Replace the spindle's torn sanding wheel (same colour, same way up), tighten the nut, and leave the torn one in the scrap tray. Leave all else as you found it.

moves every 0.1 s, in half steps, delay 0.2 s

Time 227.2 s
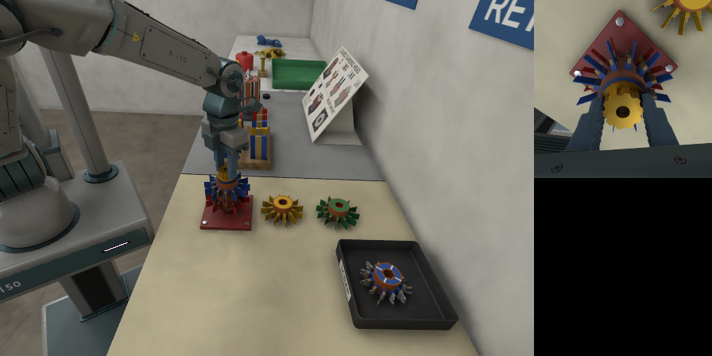C537 R476605389500600500564500423036e420510332

R500498500500608502500
R498498500500608502500e484482538
R500498500500610500500
R500498500498610500500
R500498500498608500500
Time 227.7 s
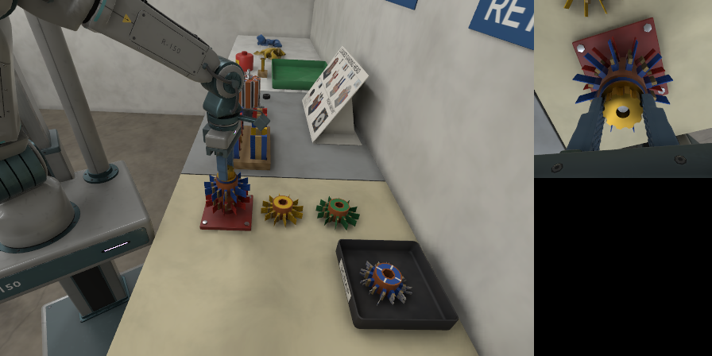C537 R476605389500600500470500405036e414503344

R500498500500608500500e489490527
R500498500500608500500
R500498500500608502500
R500498500500608502500
R500498500500610502500
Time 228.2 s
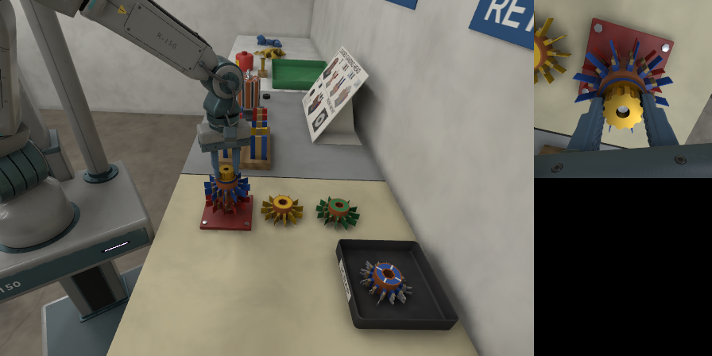C537 R476605389500600500403501475036e411499353

R500498500500610502500
R500498500500606502500
R500498500500594502500
R500498500500578502500
R500498500500546502500
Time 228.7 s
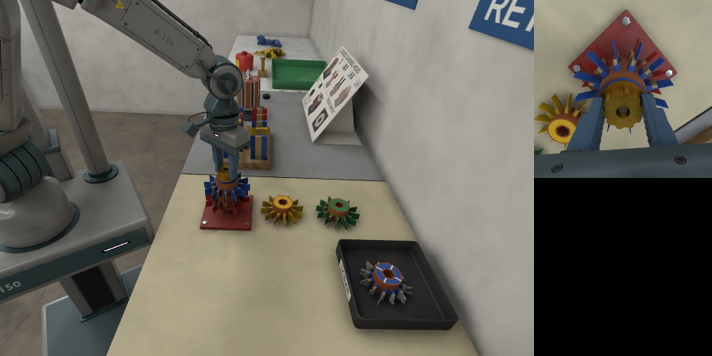C537 R476605389501600500426500567036e409498360

hold
R500498500500502500500
hold
hold
R500498500500484500514
R500498500500462500500e502502486
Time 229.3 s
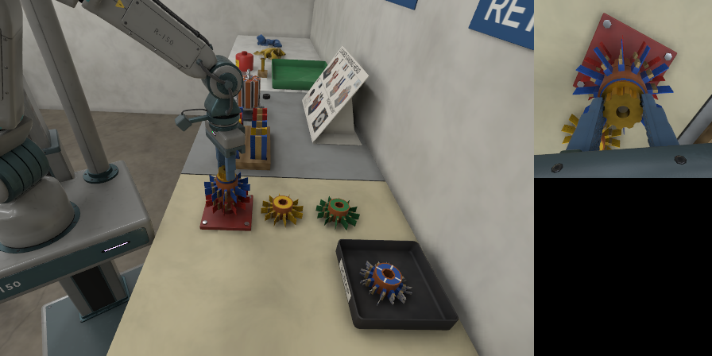C537 R476605389500600500448500585036e408497362

R500498498500432500500
R500500498500408500500
R498500500500398500500
R498502500500396502500
R500502500500396502500
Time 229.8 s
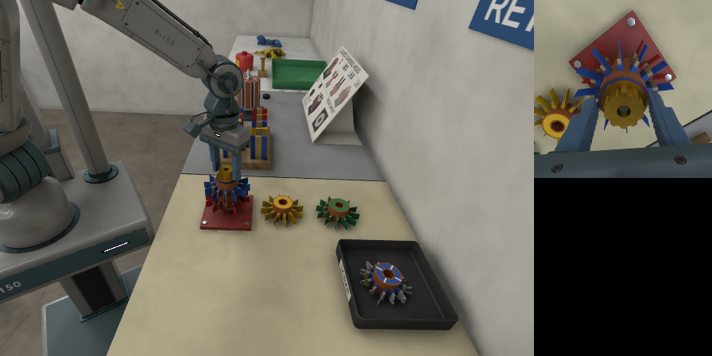C537 R476605389501600500410501544050e409498358

R500500500502396500500
R498498500502396500500e509508469
R498500498500396500500
R502502498500396500500
R500500502500394500500
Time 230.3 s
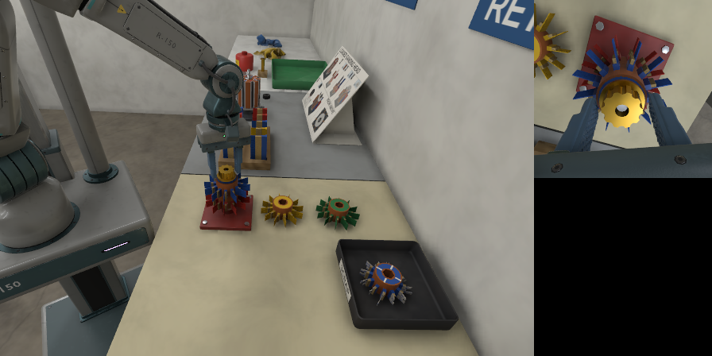C537 R476605389500600500413500451050e411499352

R500500500500394500500e516514464
R500500500500396500500
R500500498500396500500
R498500500500396500500e518522458
R498500500500396500500
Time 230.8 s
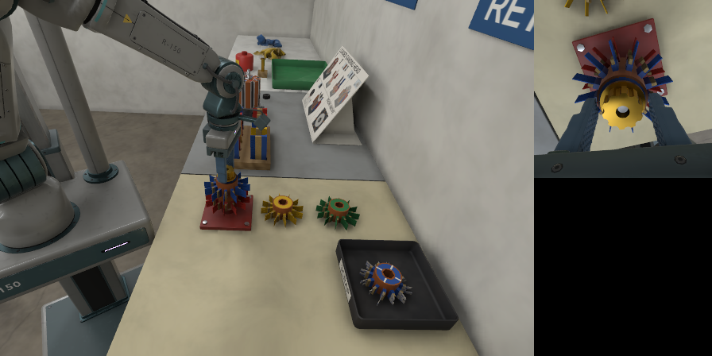C537 R476605389500600500491500400050e415503344

R500500498500396500500
R500500500500396500500
R500500500500396500500e527536453
R502500500500396500500
R500500500500396500500
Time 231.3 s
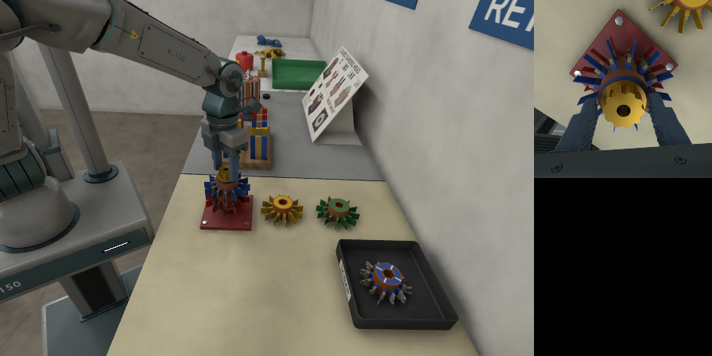C537 R476605389500600500577500437050e419509333

R498500500500396500500e526544461
R500500500500396500500
R502500498500396500500
R500500500500398500500e527546469
R498502500500410500500
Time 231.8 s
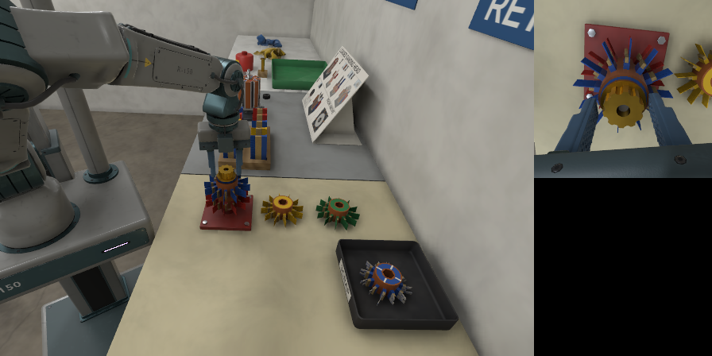C537 R476605389500600500596500528050e427520321

R500502500500426500500
R500500500500456500500
R498498500500484500500
hold
R500500500
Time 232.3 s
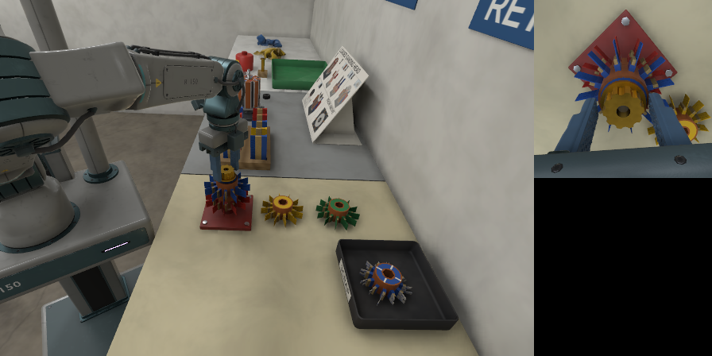C537 R476605389500600500560500580050e432529315

R500500500500504500460
R500500500500518500460
R500500500500538500462e495488509
R498500500500566500500
R498500500500592500500
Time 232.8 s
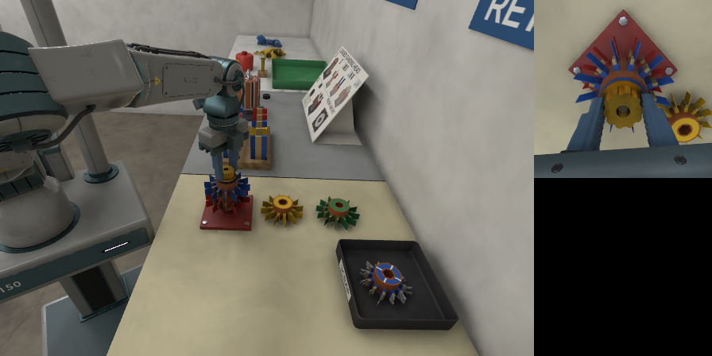C537 R476605389500600500567500574036e431528316

R498500500498602500500e477456531
R498500500498604500500
R498500500500604500500
R498500500500606500500
R500500500498606500500e476462541
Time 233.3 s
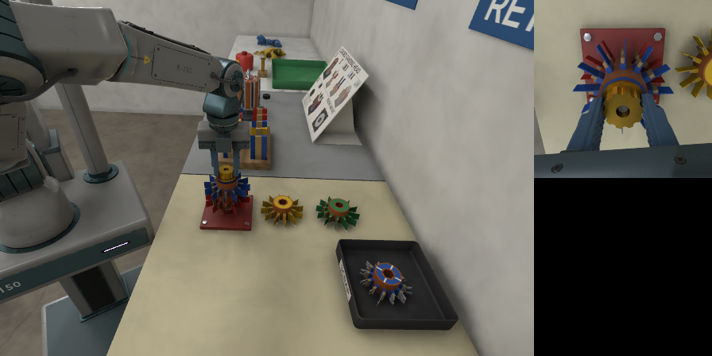C537 R476605389500600500600500498036e426519322

R500500500498604502500
R500500500500604500500
R500500500500604500500
R500500500500604502500e481474542
R500500500500604500500
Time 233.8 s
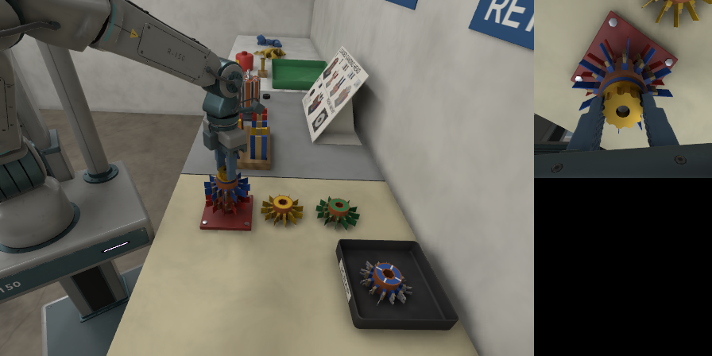C537 R476605389500600500554500416036e419508334

R500500500500604500500e484480538
R500500500500606500500
R500500500500606500500
R500500500500604500500
R500500500500604500500
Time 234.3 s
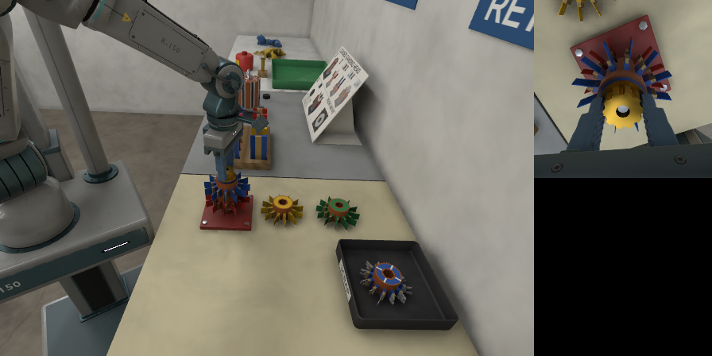C537 R476605389500600500461500408036e414502345

R500500500500604500500e492494523
R500500500500604500500
R500500498500604500500
R500500498500604500500
R500500498500604500500
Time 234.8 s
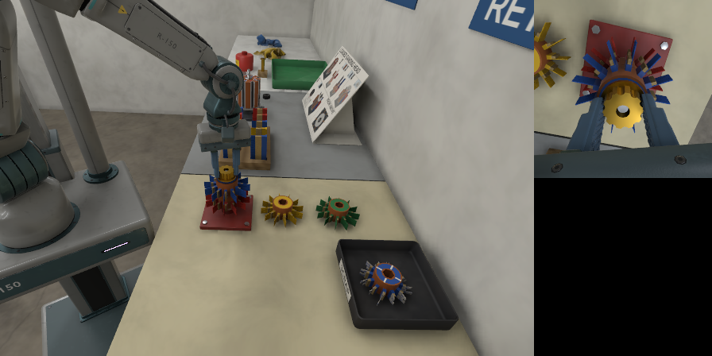C537 R476605389500600500402500480036e411499353

R500500498500606500500
R500500498500604500500
R500500500500592500500
R500500500500574500500
R500500500500544500500
